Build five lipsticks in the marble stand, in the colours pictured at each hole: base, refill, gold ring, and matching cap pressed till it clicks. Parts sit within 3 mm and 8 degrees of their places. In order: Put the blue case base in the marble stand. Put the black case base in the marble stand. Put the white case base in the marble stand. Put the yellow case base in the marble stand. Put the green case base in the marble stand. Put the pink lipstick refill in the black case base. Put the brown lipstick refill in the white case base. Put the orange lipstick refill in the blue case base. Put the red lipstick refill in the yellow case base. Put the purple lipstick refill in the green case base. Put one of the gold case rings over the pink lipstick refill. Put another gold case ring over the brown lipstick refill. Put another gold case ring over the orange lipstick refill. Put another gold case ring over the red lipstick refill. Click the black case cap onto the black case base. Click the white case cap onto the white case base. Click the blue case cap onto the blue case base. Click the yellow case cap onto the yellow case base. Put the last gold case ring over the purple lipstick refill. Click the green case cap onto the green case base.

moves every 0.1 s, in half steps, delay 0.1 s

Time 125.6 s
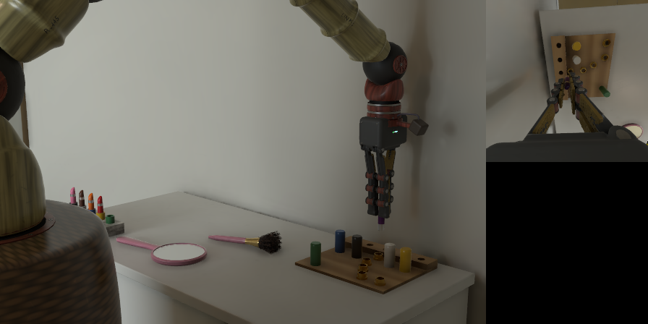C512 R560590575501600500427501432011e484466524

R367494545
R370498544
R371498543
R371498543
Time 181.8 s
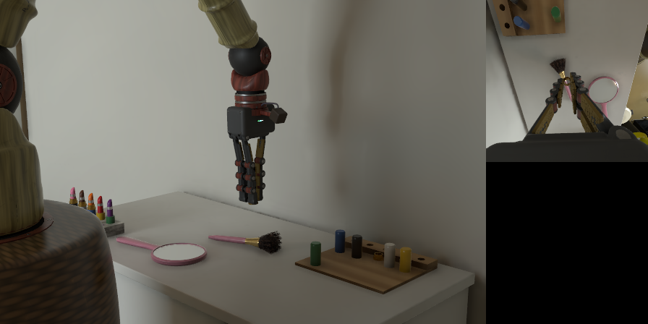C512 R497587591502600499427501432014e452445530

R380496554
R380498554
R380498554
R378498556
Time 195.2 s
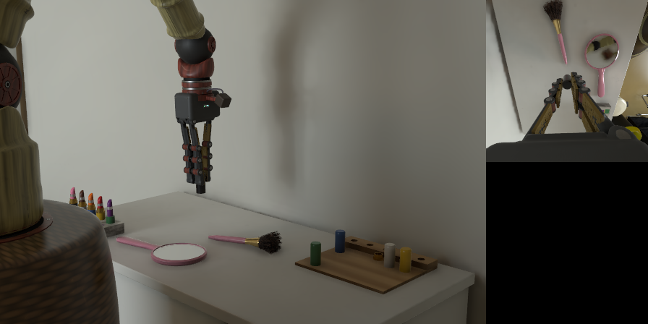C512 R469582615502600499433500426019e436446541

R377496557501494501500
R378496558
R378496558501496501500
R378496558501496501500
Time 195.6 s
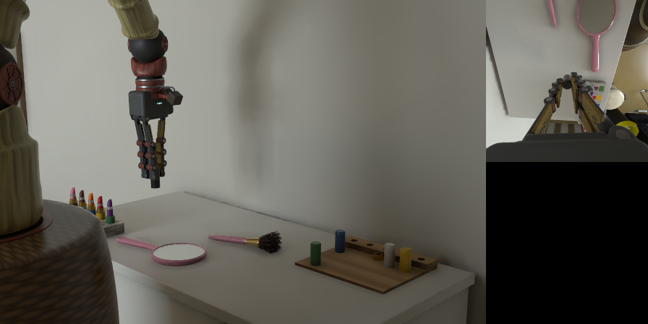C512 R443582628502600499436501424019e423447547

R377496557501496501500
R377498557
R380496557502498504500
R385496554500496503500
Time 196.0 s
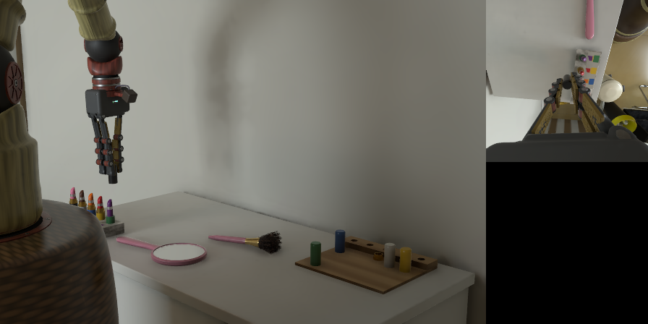C512 R417582640502600499437501422019e411452554

R402500545
R424510533
R454514520
R482514508
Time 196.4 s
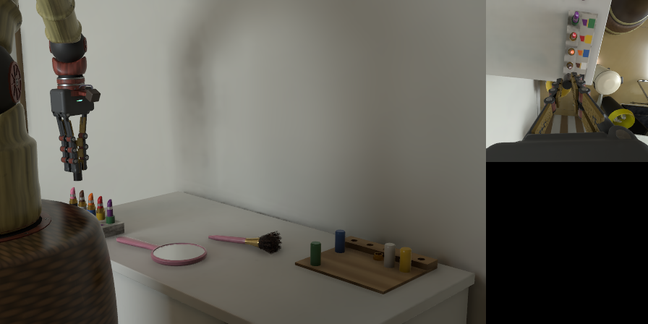C512 R395584651502600499439500421019e400459561

R497508500
hold
R500498497
hold
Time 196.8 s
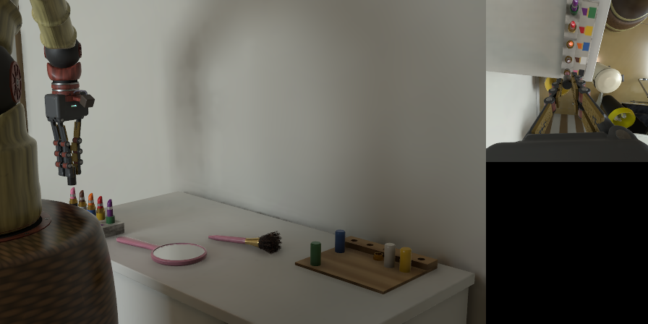C512 R393586652501600499439500421019e399462562

hold
hold
hold
R503494494
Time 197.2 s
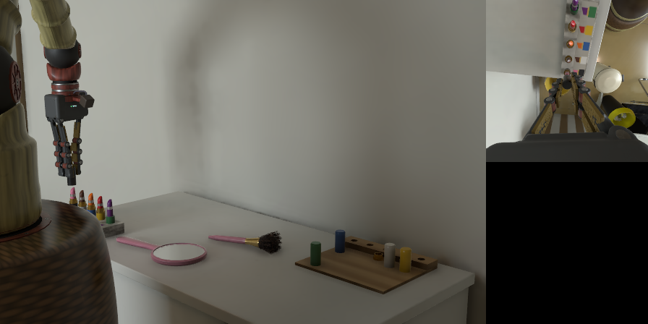C512 R393586652501600499439500421019e399462562

hold
hold
hold
hold
R500500497
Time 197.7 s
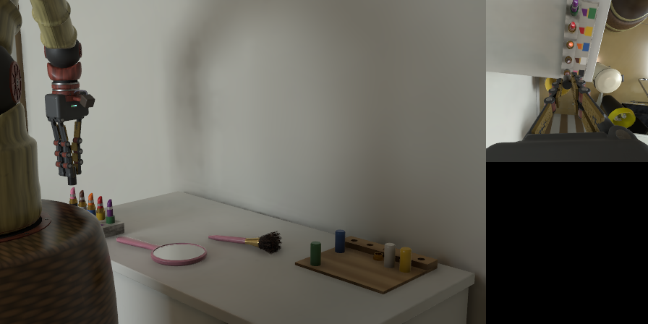C512 R393586652501600499439500421019e399462562

R500506497
R500514497
R500520497
R498524496
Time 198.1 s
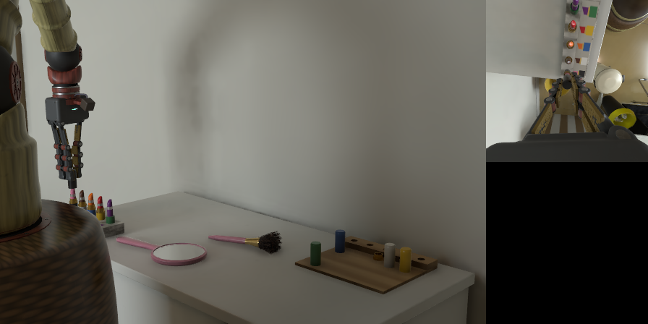C512 R393588652501600499439500421019e399463563

R500522494
R501516496503504500500
R500508497503510500500
R500504497500522500500
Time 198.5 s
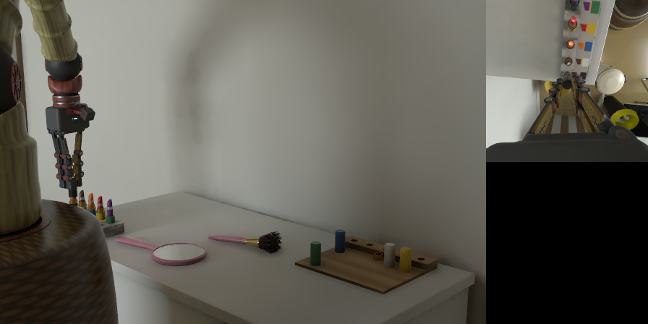C512 R393594652501600500437501422019e399465564

R500504497500532500500
R500506497500536500500
R500506497500534500500
R501506496500522500500
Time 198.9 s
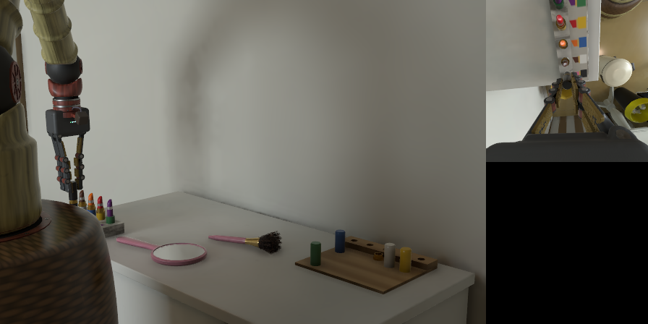C512 R393596652501600499421501438019e399467565

R500508494
R501512493
R500518492
R500524492
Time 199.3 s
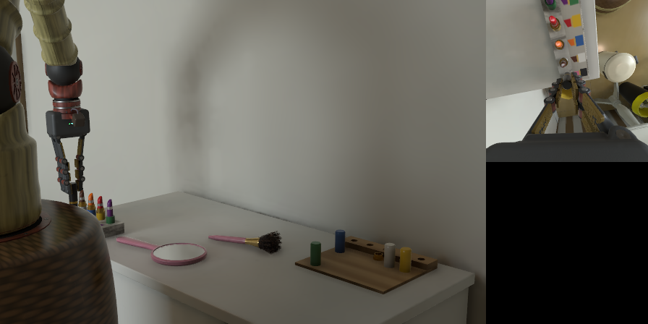C512 R393596652501600500417501444019e399467565

R501528490
hold
R501524490
R501514493
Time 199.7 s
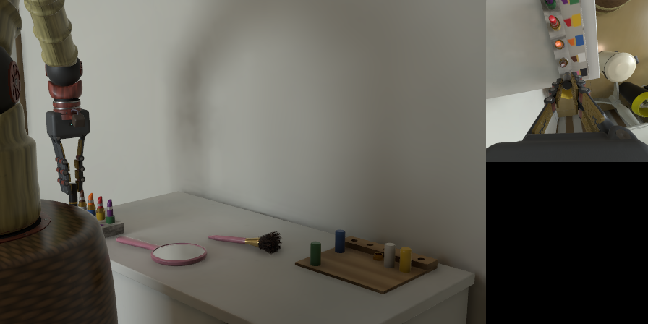C512 R393597652501600500417501444019e399468565

R500502494
R500500494
R500500494
hold
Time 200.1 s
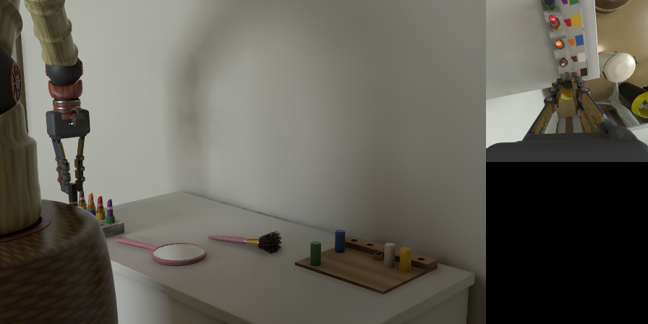C512 R393597652501600499417501444019e399468565

hold
R500494497
hold
hold
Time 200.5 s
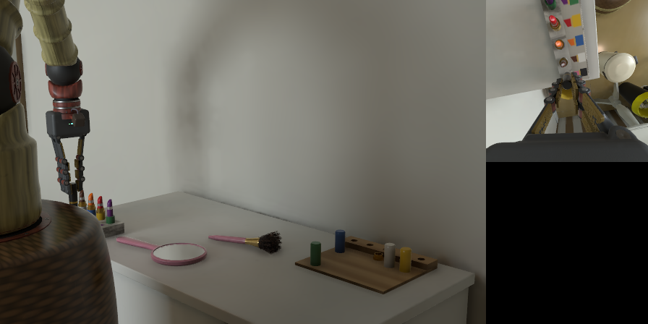C512 R393596652501600499417501444019e399467565

hold
R500496494500500500510
R500496494500500500509
R500496497
hold
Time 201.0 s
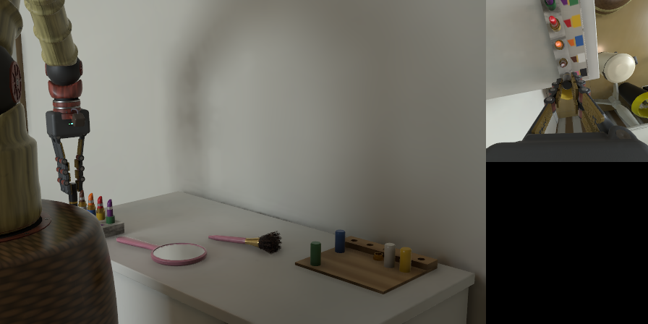C512 R393596652501600499417501444019e399467565

hold
hold
hold
R500488497
R500476494
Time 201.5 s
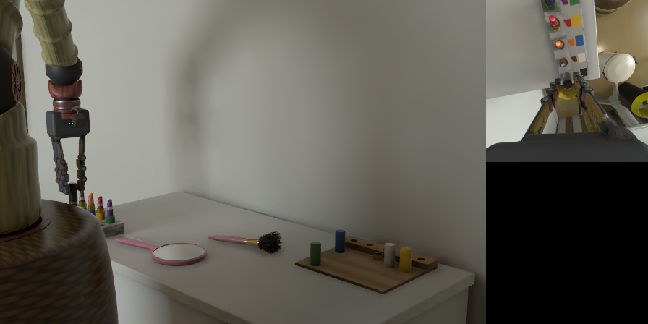C512 R393596652501600499417501444028e399467565

R503454494
R504432493
R519434488
R539452476
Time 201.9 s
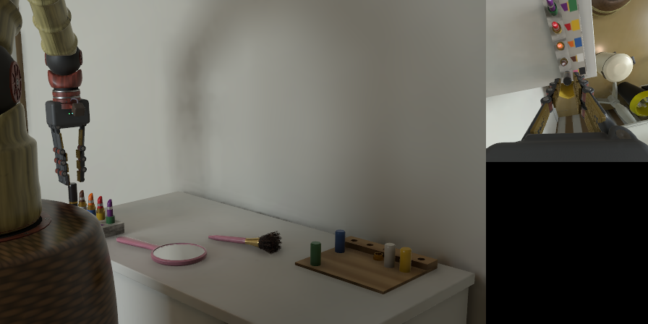C512 R394588651501600499417501444028e400462562

R570476461500498500500
R595488449
R610496439500498500500
R617496435
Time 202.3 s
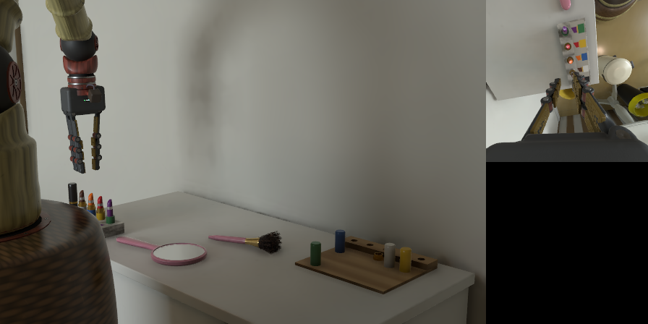C512 R407582644501600500418501443028e407454556

R617496435499498499500
R617496435499496499500
R617498435
R620498435499496499500
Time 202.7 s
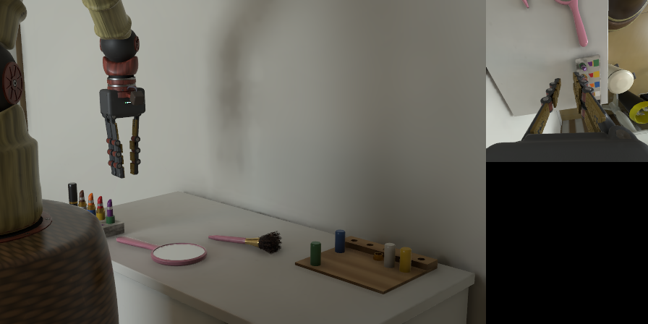C512 R429582633501600500419500442028e419448549

R620496435
R620496435499496499500
R619496436501496499500
R619498436500496497500
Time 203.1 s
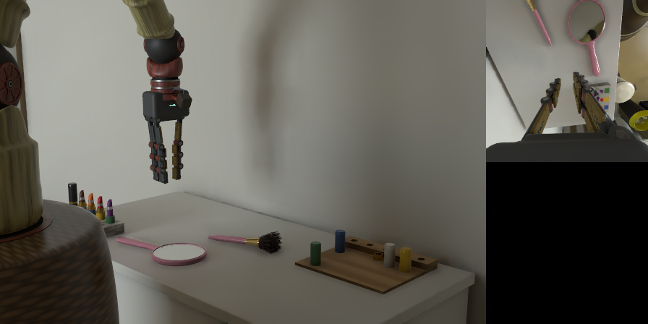C512 R454582619500600500420500440028e431445542

R620496435500496497500
R618496433499496499500
R618496433499496499500
R619496436
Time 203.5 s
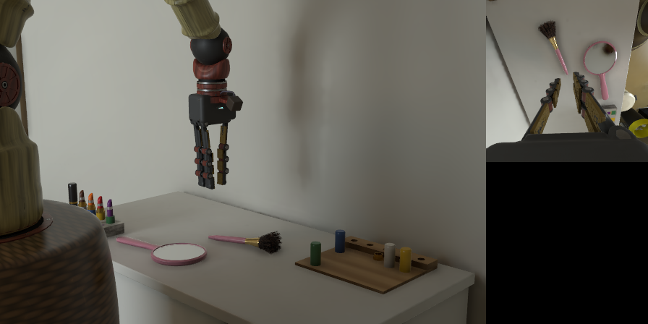C512 R480582606500600500422500437028e443444535

R619496436500496497500
R619496436500496497500
R620498435500496497500
R620500435499496499500
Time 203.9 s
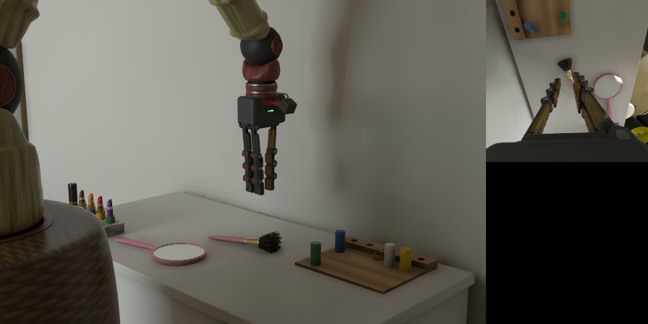C512 R508582591500600500424500435028e456445529

R619504436
R619508436500498497500
R619512436500498497500
R617516438
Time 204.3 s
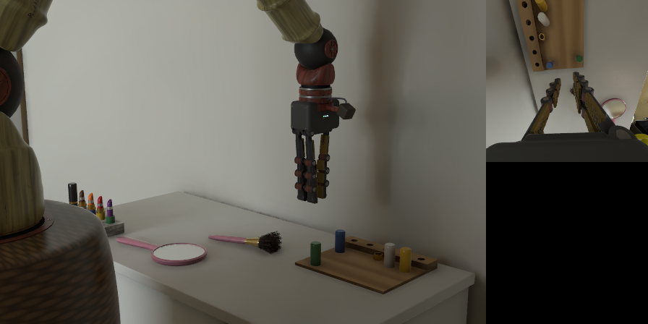C512 R534584578500600500426500433028e469451524

R612526440500498497500
R603538444
R580546457500498497500
R552546472
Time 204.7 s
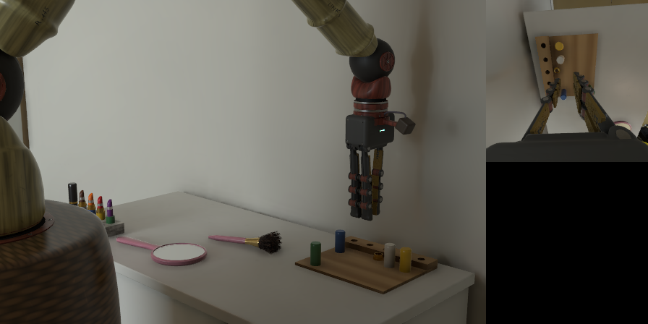C512 R555588567500600500427500432028e483461519

R524538487
R507522496
R499508501
hold
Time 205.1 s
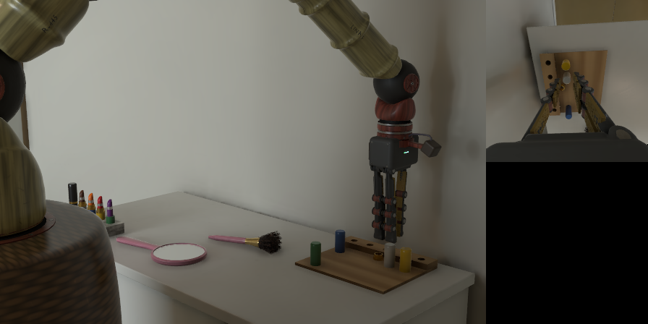C512 R565598561501600500427500431028e489468518

R497498500
hold
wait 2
R497498500
R496498502
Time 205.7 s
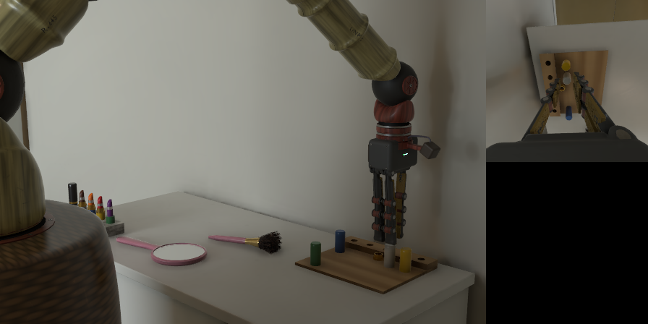C512 R565599562501600500427501431028e489469518

hold
R496496502
hold
hold
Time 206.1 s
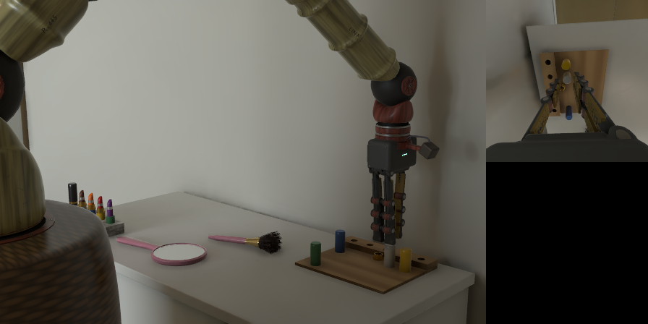C512 R565599562501600500427501431028e489469519

R499504499
R499514499
R499526499
R499530499
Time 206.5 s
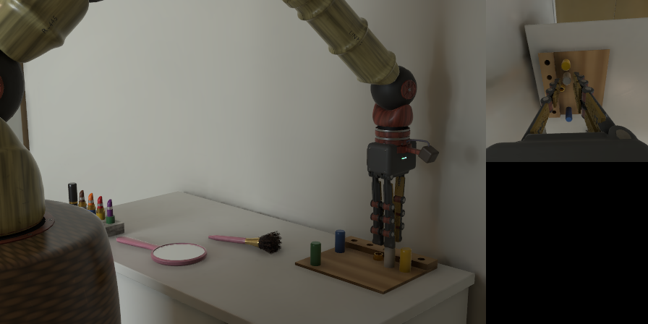C512 R565601562501600500427501431028e489470519

R499524499500500500500
R499514499
R497504500
hold
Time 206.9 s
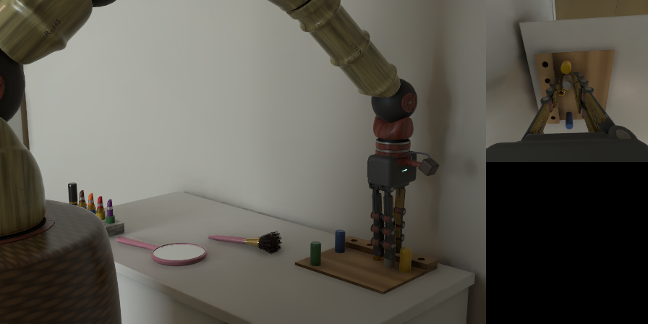C512 R565606562501600500427500431028e491474520

hold
hold
R499496499500500500472
hold
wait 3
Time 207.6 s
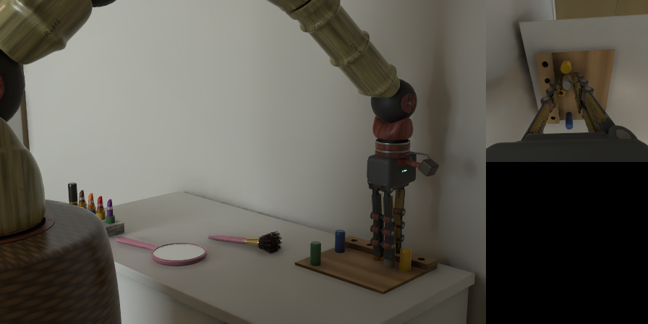C512 R565607562501600500427500431028e491474520

hold
hold
hold
R499490499
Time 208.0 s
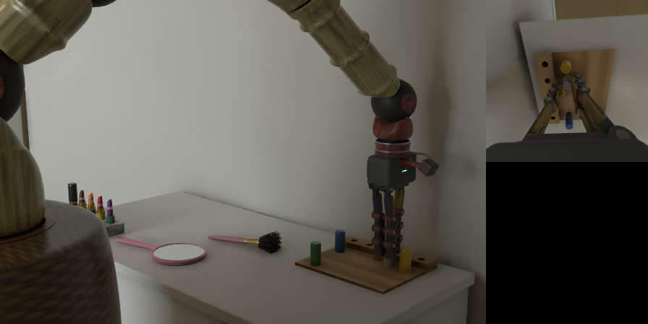C512 R565607562501600500427501431019e491474520

R497476500
R493452502
R485426505
R469412512
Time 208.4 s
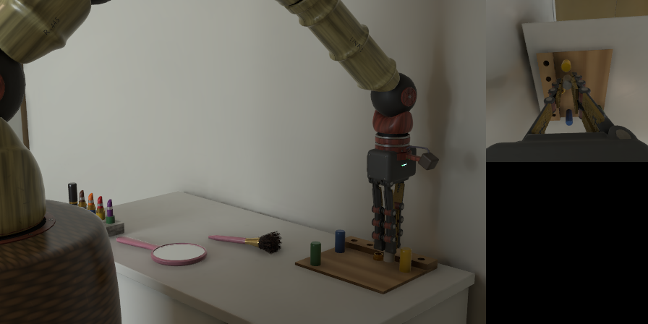C512 R565602562501600500427501432019e489471519

R447410524
R423428537499498501500
R402452551
R388476557499498501500
